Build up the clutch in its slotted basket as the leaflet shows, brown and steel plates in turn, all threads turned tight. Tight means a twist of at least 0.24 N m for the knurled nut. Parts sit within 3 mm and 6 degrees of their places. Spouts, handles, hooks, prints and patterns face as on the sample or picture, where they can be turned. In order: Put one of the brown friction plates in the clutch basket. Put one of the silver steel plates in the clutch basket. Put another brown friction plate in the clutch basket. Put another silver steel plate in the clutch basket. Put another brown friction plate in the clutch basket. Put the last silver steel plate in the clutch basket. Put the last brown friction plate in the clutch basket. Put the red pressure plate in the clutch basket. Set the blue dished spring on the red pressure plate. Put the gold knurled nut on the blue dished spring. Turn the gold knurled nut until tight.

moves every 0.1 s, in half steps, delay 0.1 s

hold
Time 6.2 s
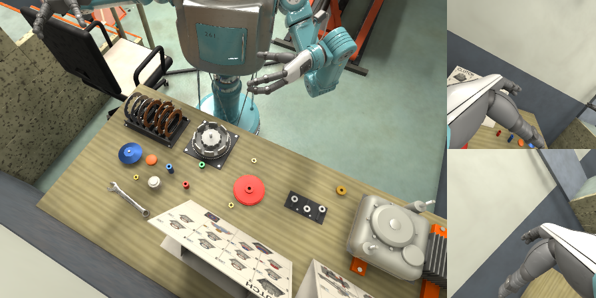C563 R391615397518516403402508483096t515488623i524605624m506606625e362651480 L518628374406526523525507597096t515512623i521394624m504394625e584685413

hold
Ri501500500
Ri502500500m501500500
Rm502500500
Rm502500500
hold
Ri501500500
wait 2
B500502499
B501507496
B502515492
B503523488
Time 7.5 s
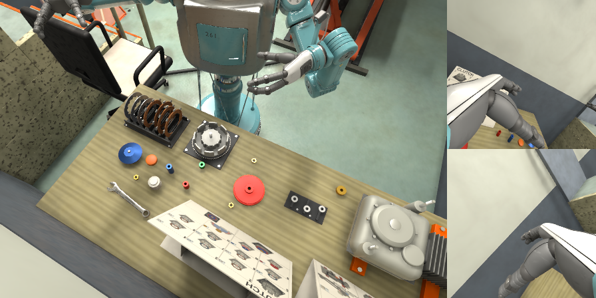C563 R392615397517515403402508484096t515488623i524605624m506606625e363651480 L519628373406526523526507596096t515512623i521394624m504394625e585685412

B504531485
B505537481
B505543477
B506548474
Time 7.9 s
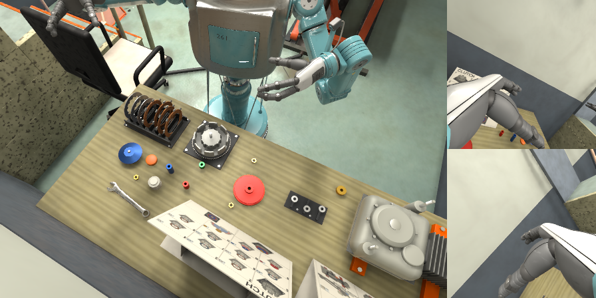C563 R401615398512516402401508489096t515488623i524605624m506606625e375651483 L527628368408526528531507595096t515512623i521394624m504394625e593685404

B507554472
B508558470
B509562468
B510565466
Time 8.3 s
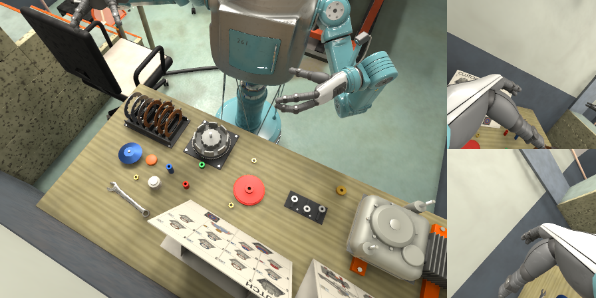C563 R416615400503516401400508498096t515488623i524605624m506606625e396651487 L539628359410526536539507592096t515512623i521394624m504394625e607685390

B510567465
B510568464
B510569463
B510569463
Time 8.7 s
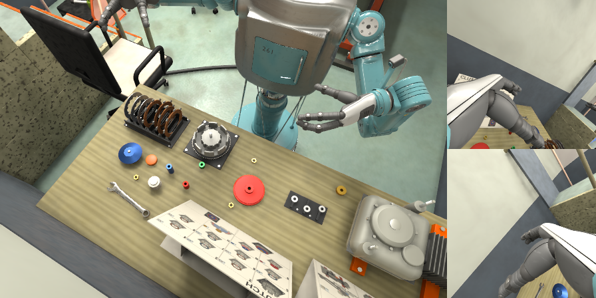C563 R434615400492516402401508509096t515488623i524605624m506606625e424651488 L552628346415526546549507587096t515512623i521394624m504394625e623685369

B510568464
B510567466
B509564467
B508560468
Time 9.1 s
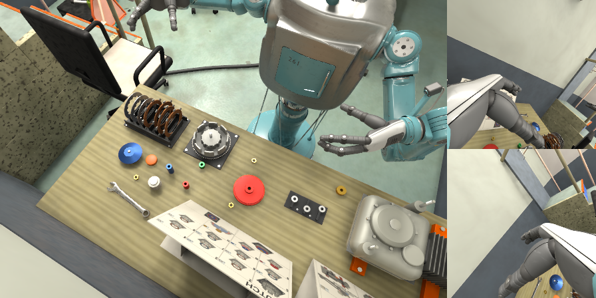C563 R453615398482516403402508520096t515488623i524605624m506606625e453651487 L564628331421526555558507581096t515512623i521394624m504394625e637685346

B508556470
B507552473
B506546476
B506540479
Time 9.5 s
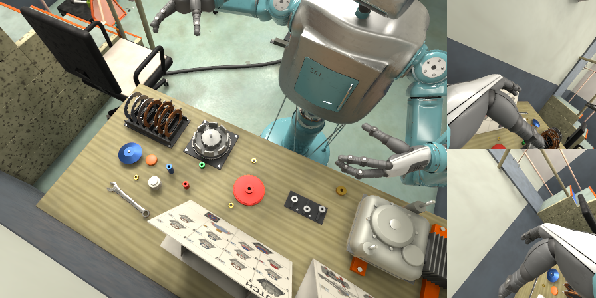C563 R468615395473516405405508529096t515488623i524605624m506606625e476651484 L572628318426526562565507575096t515512623i521394624m504394625e647685326

B505534482
B503527486
B502520490
B501513493
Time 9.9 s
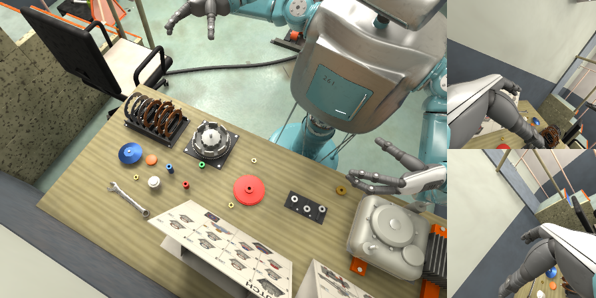C563 R476615393468516407406508533096t515488623i524605624m506606625e490651480 L576628310429526566569507572096t515512623i521394624m504394625e652685314

hold
hold
hold
hold
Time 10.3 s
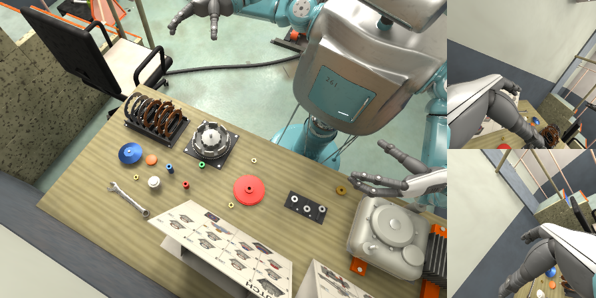C563 R477615393467516407406508534096t515488623i524605624m506606625e493651480 L576628310430526566570507571096t515512623i521394624m504394625e653685311

hold
hold
hold
R494506502503500500500t500502501i500495501m500498500
R488514505506500498500t500507501i500489501m500492500
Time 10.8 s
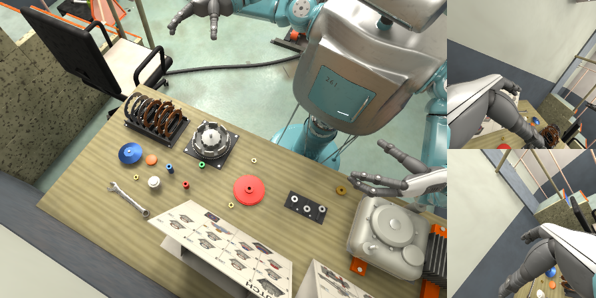C563 R477615393467516407406508534096t515488623i524605624m506606625e493651480 L576628310430526566570507571096t515512623i521394624m504394625e653685311

R476526512513500494500t500512501i500486501m500488500
R465536517520502493500t500513501i500488500m500488500
R454548523526502491500i500489500m500488500e513518521
R448556526529502488500i500489500m500488500
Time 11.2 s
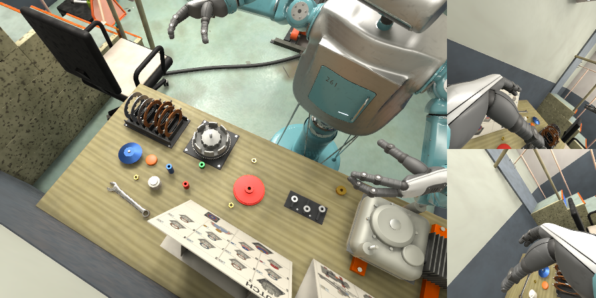C563 R472620395467525409407508535079t515499626i524591626m506595625e496649486 L577628310430526566570507571096t515512623i521394624m504394625e653685311

R444562527532502488500t500503498i500489500m500488500
R444562527531502490500t500508499i500488500m500488500
R444562527531502490500t500510500i500488500m500488500
R443560525532502488500t500511500i500487500m500488500
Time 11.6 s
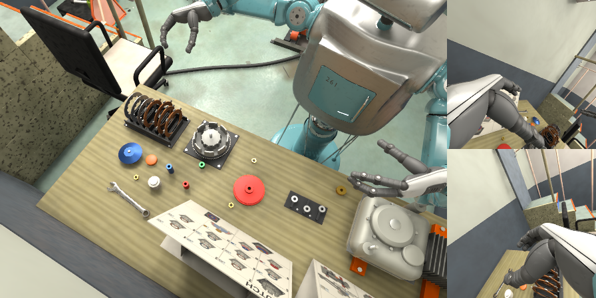C563 R461633401470547417408507538057t515506624i524577626m506580625e497657486 L577628310430526566570507571096t515512623i521394624m504394625e653685311

R443560525532504488500t500511500i500487500m500488500
R446560526531504490500t500511500i500493500m500488500
R446562526531502490500t500511500i500495500m500495500
R444560524532502488500t500511500m500495500
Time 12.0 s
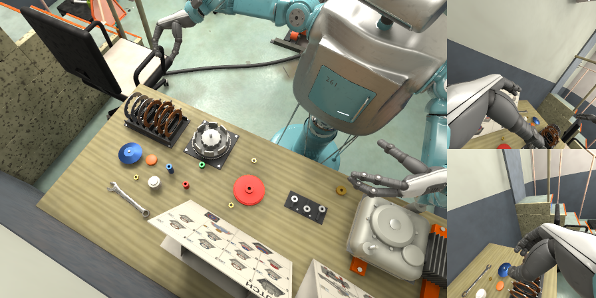C563 R449647406473567431409506541028t515520625i524562626m506565626e498657487 L577628310430526566570507571096t515512623i521394624m504394625e653685311

R444560524532502488500t500506500m500499500e497454505
R443560525531502490500t501509498i499495498m500493498e492486491
R443562525531502490500t500502500i500500499m500499500
R443562522531502490500t500503499i500500499m500499499
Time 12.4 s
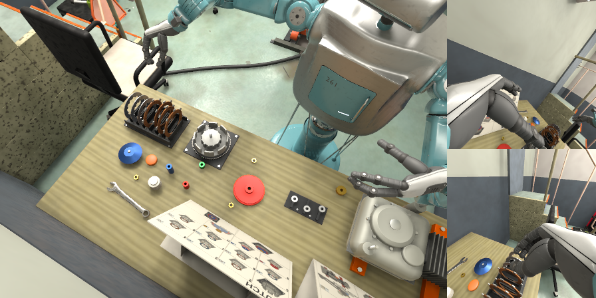C563 R437661412479583448410503543014t516530624i524559625m506560625e497651487 L577628310430526566570507571096t515512623i521394624m504394625e653685311

R450556519529502491500t500511497i499496499m500496498
R459546517523502493500t499501500i500502500m500501500
R474530512515502495500t500502500i500501500m500499500
R485518507509502498500t499496502i501504501m500503502
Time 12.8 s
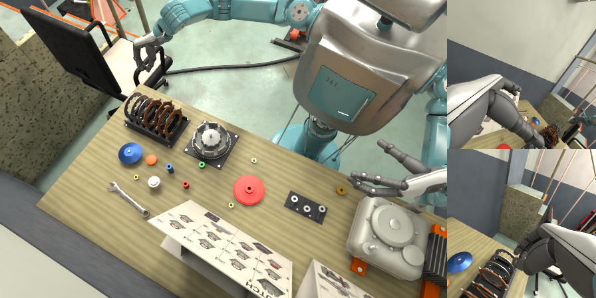C563 R427673417484593466410501544004t516538622i523556624m506556624e494658479 L577628310430526566570507571096t515512623i521394624m504394625e653685311

R493508504t500498501m500502501
R496504501503500500500
hold
hold
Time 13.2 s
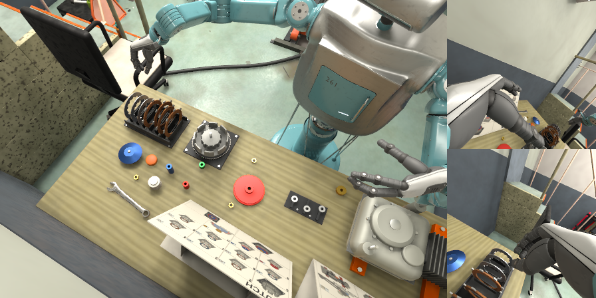C563 R425675418485594471411500545011t515534624i524560625m506559625e493659477 L577628310430526566570507571096t515512623i521394624m504394625e653685311

hold
R500510497
R502526493
R504550486502502499500
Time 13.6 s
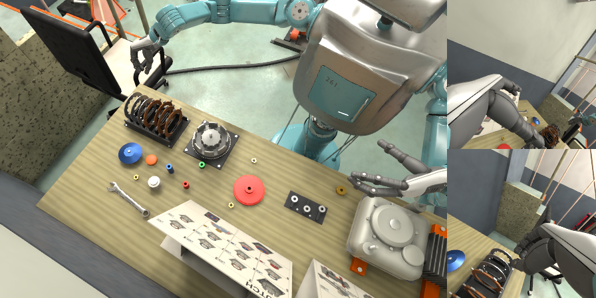C563 R425676418485594471411500545011t515534624i524560625m506560625e493659477 L577628310430526566570507571096t515512623i521394624m504394625e653685311

R504568480
R505578475
R505574478500502500500
R504554483
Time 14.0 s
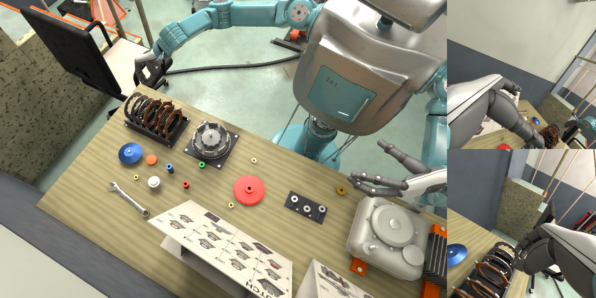C563 R425689414485595472411500545011t515534624i524560625m506560625e494664476 L577628310430526566570507571096t515512623i521394624m504394625e653685311

R502534490
R502516496
R502506499
hold
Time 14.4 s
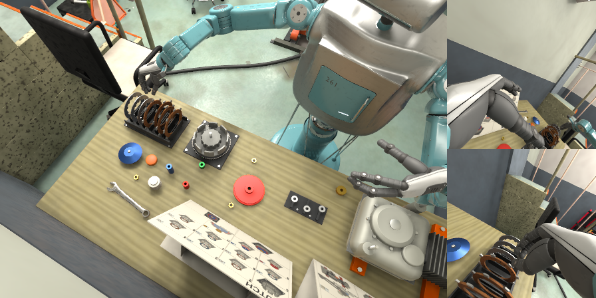C563 R426698412485595472411500546011t515534624i524560625m506560625e495668474 L577628310430526566570507571096t515512623i521394624m504394625e653685311

hold
R499508498
R497516497
R495528494499500498500
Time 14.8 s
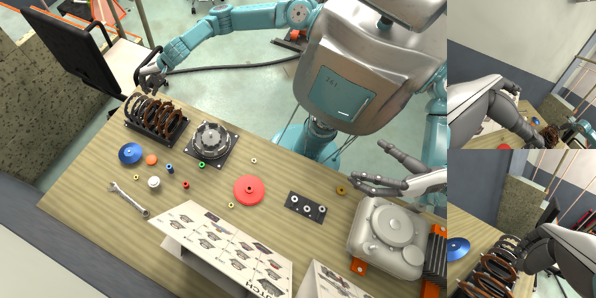C563 R426699412485595472411500546011t515534624i524560625m506560625e495668474 L577628310430526566570507571096t515512623i521394624m504394625e653685311

R494536492
R494540490498502501500
R494538490e501510492
R495534491e501508492
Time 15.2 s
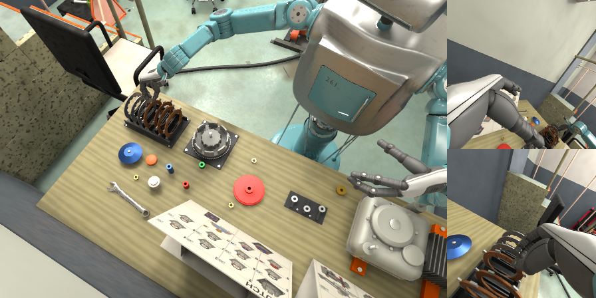C563 R425706410485595471412500547011t515534624i524560625m506560625e496671472 L577628310430526566570507571096t515512623i521394624m504394625e653685311

R496526493t500502500i500498500m500497500
R498520494t500505500i500496500m500495500
R499512496i500496500m500495500
R499504498t500504500i500495500m500495500
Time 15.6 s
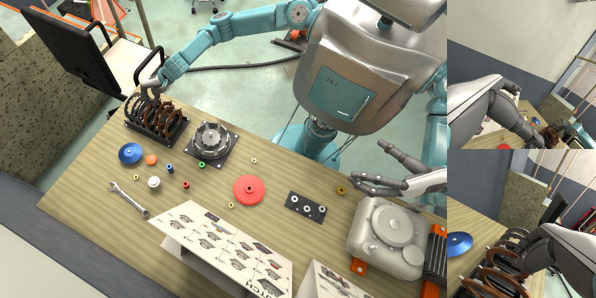C563 R424711408485594471412500547005t515537624i524557625m506556625e496673471 L577628310430526566570507571096t515512623i521394624m504394625e653685311

Rt500504500i500495500m500495500
Rt500499500i500495500m500500499
Rt501508498i499497499m500496498
Rt503524490i497491496m499489494
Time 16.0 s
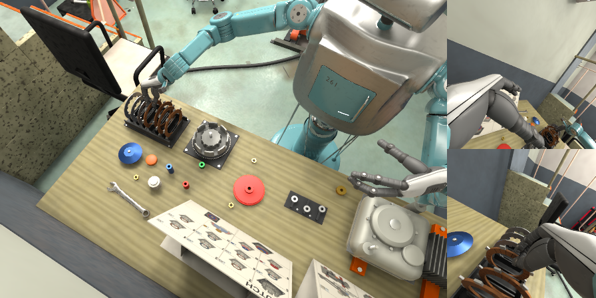C563 R424711408485594471412500547002t515537625i525553626m506554625e496673470 L577628310430526566570507571096t515512623i521394624m504394625e653685311

Rt505537480i495485492m498483490
Rt505539476i495482490m498481488
R500496500t506538477i497480490m498480488
R500490500
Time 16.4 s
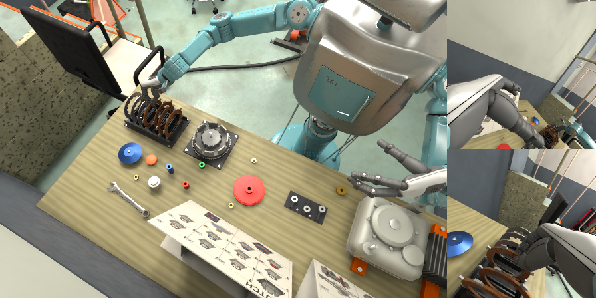C563 R424712408485594471412500547000t515541624i522553625m507553625e496673471 L577628310430526566570507571096t515512623i521394624m504394625e653685311

R500476500i496481491
R500462500i497481490
R500444500496500501500
R501426502490500503500
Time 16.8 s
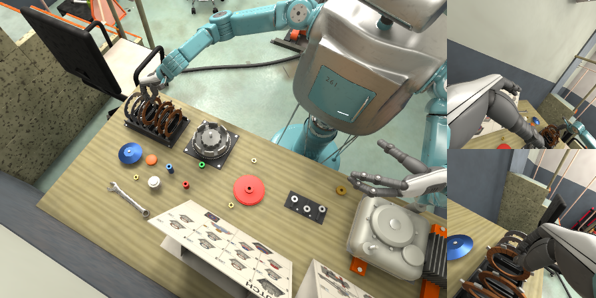C563 R424706408484594471412500547000t515541624i522553625m506553625e495672471 L576628310430526566570507571096t515512623i521394624m504394625e653685311

R501412502484500509500
R501402504476500512500
R505404503472500511500t505537479i497480490
R511412501473502505500e503466531
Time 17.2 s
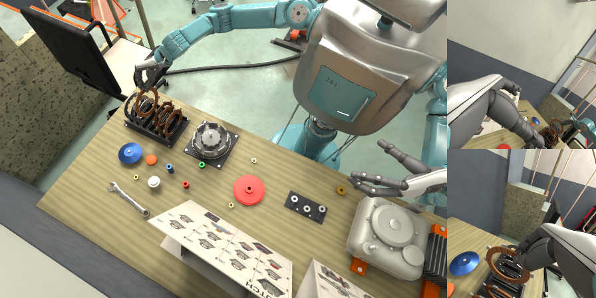C563 R424687408478588458412501547000t516541624i522554625m506553625e495667475 L577628310430526566570507571096t515512623i521394624m504394625e653685311

R520428496475502498500
R528442492478504487500
R536460490481504477500
R544470486481504469500
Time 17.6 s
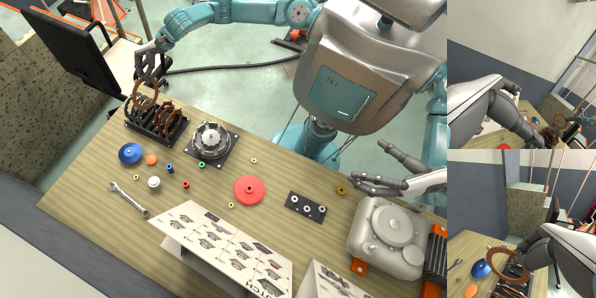C563 R429672407481581444413513548000t515541624i522554625m506553625e495661479 L577628310430526566570507571096t515512623i521394624m504394625e653685311

R546480487483504465500
R546488487483504465500
R546502487484504466500t504537478
R546516487484506466500
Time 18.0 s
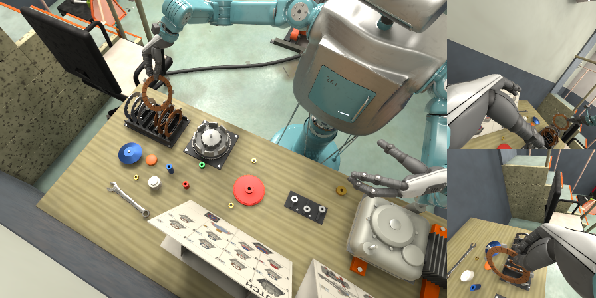C563 R439668404499575434421540547000t515541624i522554625m506553625e494661476 L577628310430526566570507571096t515512623i521394624m504394625e653685311

R548528485484506466500
R548538485483504465500e509510516
R549540487483504465500e512502529
R548540488484504466500
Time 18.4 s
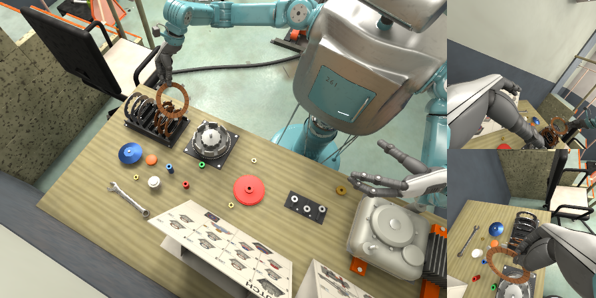C563 R450674400514566426436563544000t515541624i522554625m506553625e495664476 L577628310430526566570507571096t515512623i521394624m504394625e653685311

R549546487484504466500
R548556485484504466500
R546566487484504466500
R546578487483504467500
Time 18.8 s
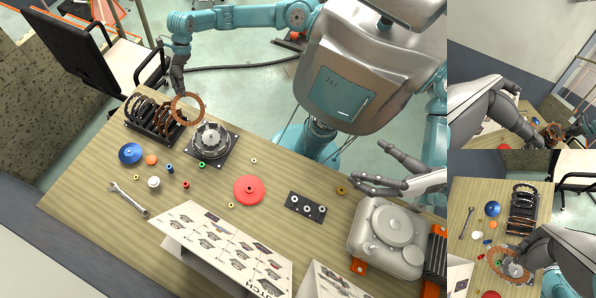C563 R461684397526552418456581538000t515541624i522554625m506553625e498670480 L577628310430526566570507571096t515512623i521394624m504394625e653685311

R548590485484504466500
R548596485484504466500
R544592486485504470500t503537479
R541584489488504474500
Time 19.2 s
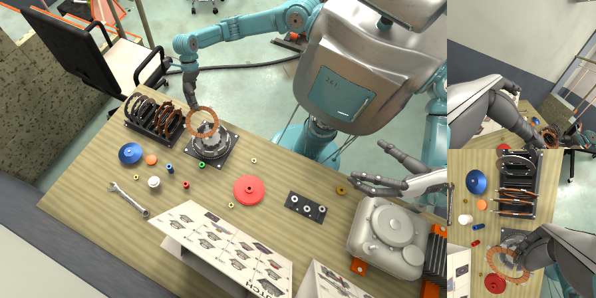C563 R471703394534534412478593528000t515541624i522554625m506553625e506683481 L577628310430526566570507571096t515512623i521394624m504394625e653685311

R530564492490502479500
R519540494494502487500
R509520498
R504510499499500498500
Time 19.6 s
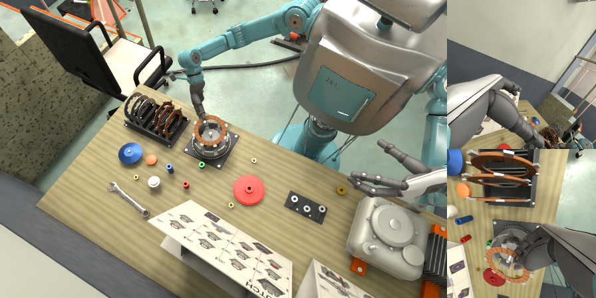C563 R477714393536524410491597523000t515541624i522554625m506553625e513692481 L577628310430526566570507571096t515512623i521394624m504394625e653685311

hold
hold
R500500500
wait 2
R500504500501500502500
R500508497504500505500
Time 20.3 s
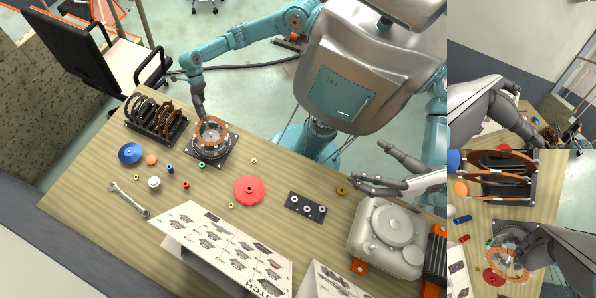C563 R477715392536524410491597522000t515541624i522554625m506553625e513693481 L577628310430526566570507571096t515512623i521394624m504394625e653685311

R500514497506500508500
R499518496508500509500
R500520497506500508500
R499518498502500506500
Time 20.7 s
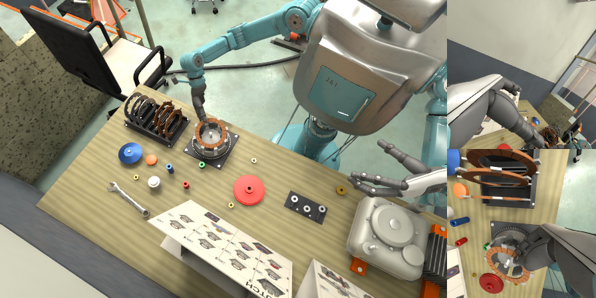C563 R477718392535530411487596527000t515541624i522554625m506553625e513693481 L577628310430526566570507571096t515512623i521394624m504394625e653685311

R500518500
R500514500501500502500t502536479m499481489
R500510500
hold
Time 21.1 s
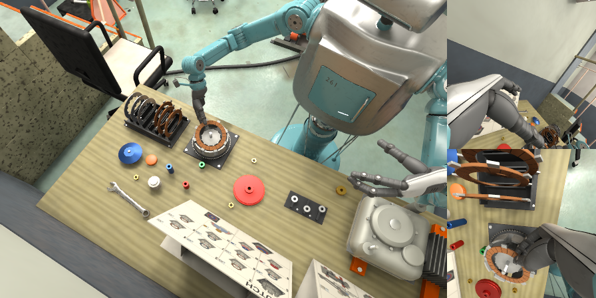C563 R477722392534532412484595528000t515541624i522554625m506553625e514693481 L577628310430526566570507571096t515512623i521394624m504394625e653685311

R500502500
hold
hold
R500498500510500502500t500520492i499490496m500490495
R500496500518500506500t501500500i500499500m500499500
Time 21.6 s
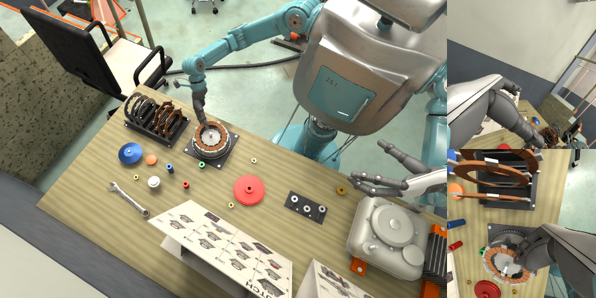C563 R477722392534532412484595528000t514541624i522554625m506553625e514694481 L577628310430526566570507571096t515512623i521394624m504394625e653685311

R498494501525500508500t500499500i500501500m500501500
R498492501528500508500t500499500i499502500m499501500
R498492504531500508500t500499499i499502499m499502499
R498492507531500508500t500499499i500503500m500502499
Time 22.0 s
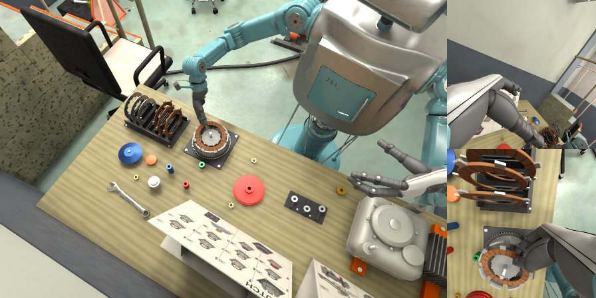C563 R477722392532548418479588543002t515538624i523555625m506555626e509690479 L577628310430526566570507571096t515512623i521394624m504394625e653685311

R497492508531500508500t500492500i500508500m500509499
R498492507529500509500t500489500i501510500m501512499
R498494507529500509500t500491501i501508500m501509500
R498494507525500508500m501504500e479480478
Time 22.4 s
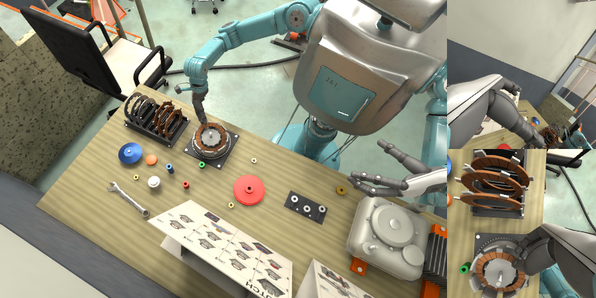C563 R476721394528566431474575561016t515532624i522563625m506564625e504685474 L577628310430526566570507571096t515512623i521394624m504394625e653685311

R498496507517498504500
R498498504510498502500e489484496
hold
hold
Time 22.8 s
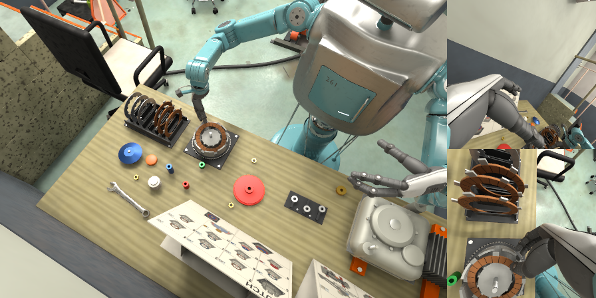C563 R476721396525576440471565570025t515527625i523567625m507567625e500682471 L577628310430526566570507571096t515512623i521394624m504394625e653685311

hold
R502504499501500502500
R503508497505500503500
R505514496508500503500
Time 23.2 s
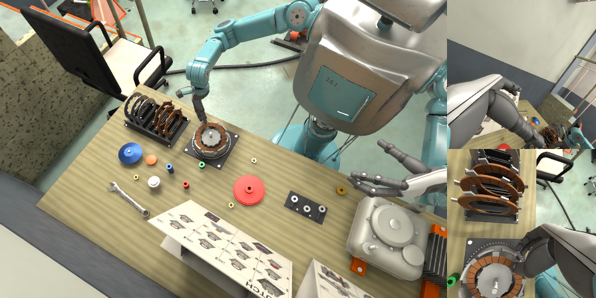C563 R476721396525577442470563571025t515527625i523567625m507567625e500682471 L577628310430526566570507571096t515512623i521394624m504394625e653685311

R506516495508500503500
R506518498505500503500
R503518500
R501516502
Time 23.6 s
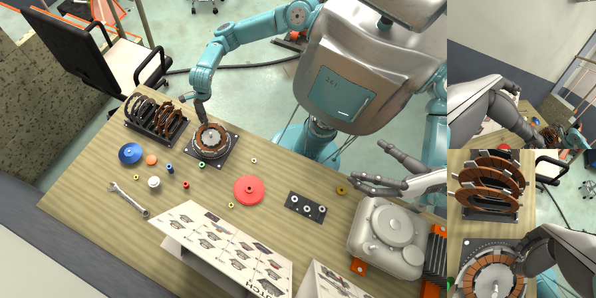C563 R477725395523581445469559574025t515527625i523567625m507567625e500683468 L577628310430526566570507571096t515512623i521394624m504394625e653685311

R498516501
R498514501
R500514500
R500512500
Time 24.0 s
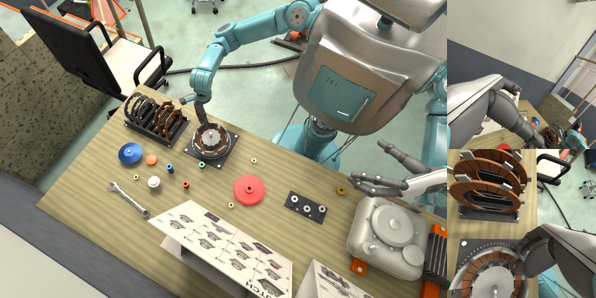C563 R477728395523581445469559574025t515527625i523567625m507567625e501684469 L577628310430526566570507571096t515512623i521394624m504394625e653685311

hold
R498496501
R498484501497500500500
R500472503493500498500
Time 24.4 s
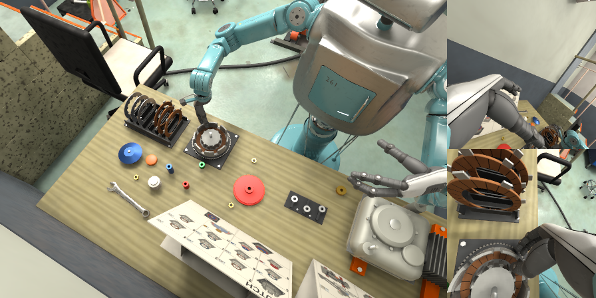C563 R477728395523580445469560574025t515527625i523567625m507567625e501684469 L577628310430526566570507571096t515512623i521394624m504394625e653685311

R500466503492500497500
R500470503495500497500
R500480500496500498500
R500490500
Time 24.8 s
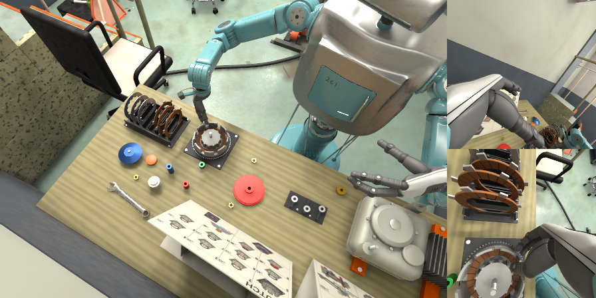C563 R477722396524577441470563571025t515527625i523567625m507567625e501682471 L577628310430526566570507571096t515512623i521394624m504394625e653685311

R500494500499500498500
hold
hold
hold
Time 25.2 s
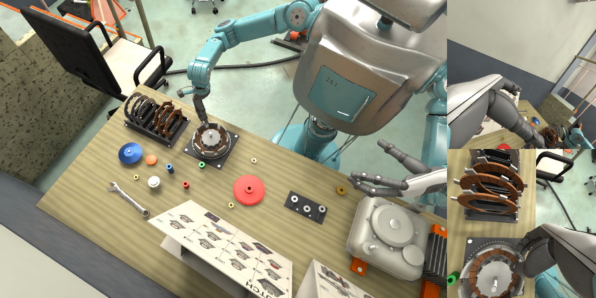C563 R477721396525577441470564571025t515527625i523567625m507567625e500682471 L577628310430526566570507571096t515512623i521394624m504394625e653685311

R493492504t501507500i500496500m500495500
R482480507501498504500e490482503
R468462512503494510500i500496500m500495500e480458507
R455444518506490513500t500501499i501500500m499500500e475448505
R440428522506486516500t500507498i500497499m500498499e475442505
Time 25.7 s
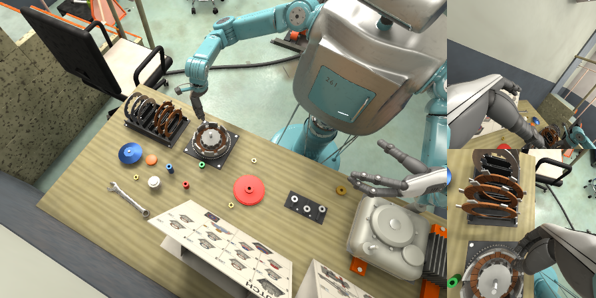C563 R473717397523578442467562571015t516533625i523563625m507563625e498678472 L577628310430526566570507571096t515512623i521394624m504394625e653685311

R433422526508484519500t499500500i500498500m500498500e477442501
R427422528510484521500t500503500m500498500e482450497
R424428531510484521500t501510497i499495499m500495498
R417442532510482523500t500498500i500499500m500499500
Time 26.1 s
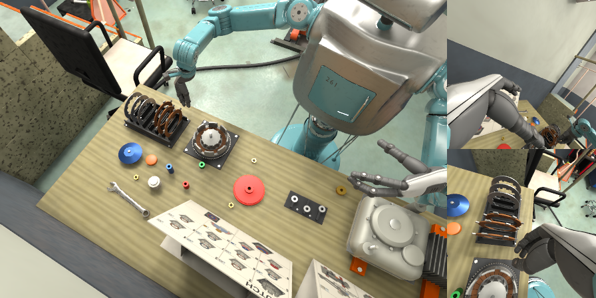C563 R459701402519584449451553570010t515536624i524561625m506561625e494666472 L577628310430526566570507571096t515512623i521394624m504394625e653685311

R411454534509482526500m500500501
R405464537511480528500
R402472539512480529500
R403488538512480529500
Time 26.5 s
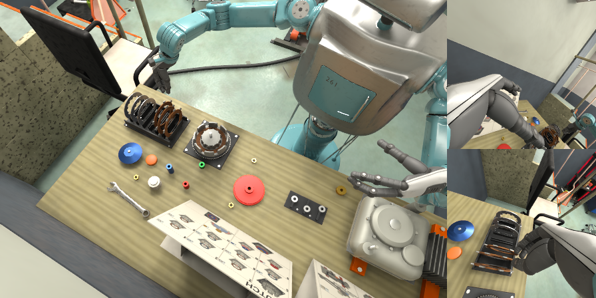C563 R440691410510590457434538565010t515535624i523560625m506560625e492661471 L577628310430526566570507571096t515512623i521394624m504394625e653685311

R405502537512480529500
R406524535512480529500
R411540534511480528500
R421548531510482523500
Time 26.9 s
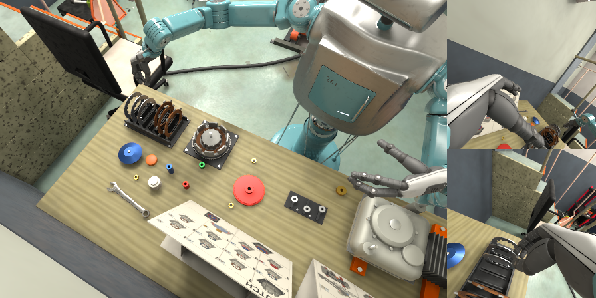C563 R419691418497594465419518556011t515534624i524560625m506560625e492660471 L577628310430526566570507571096t515512623i521394624m504394625e653685311

R433544526508486522500
R453534516506490516500
R474520509503494510500
R487510503
